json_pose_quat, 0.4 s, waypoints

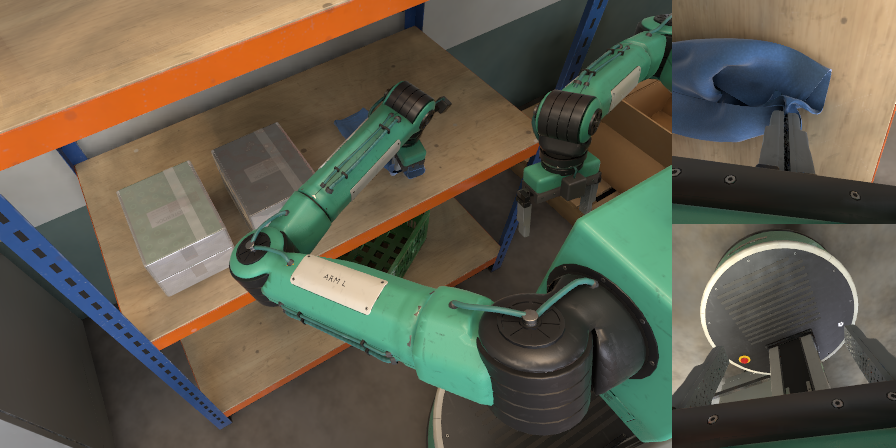R 283 -69 688, -25 -1 -97, -20 -98 7, 110. L 588 61 633, 24 -9 -97, -96 11 -25, 2. Camera 5 480 1412, 54 -23 -81, -49 -87 -7
{"right": {"position": [0.283, -0.069, 0.688], "rotation": [0.020, 0.986, -0.104, -0.126], "gripper": 0.110}, "left": {"position": [0.588, 0.061, 0.633], "rotation": [0.060, -0.656, 0.743, -0.116], "gripper": 0.002}}

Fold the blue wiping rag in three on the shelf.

{"right": {"rotation": [0.020, 0.987, -0.105, -0.124]}, "left": {"position": [0.580, 0.089, 0.633], "rotation": [0.031, -0.683, 0.727, -0.065], "gripper": 0.000}}
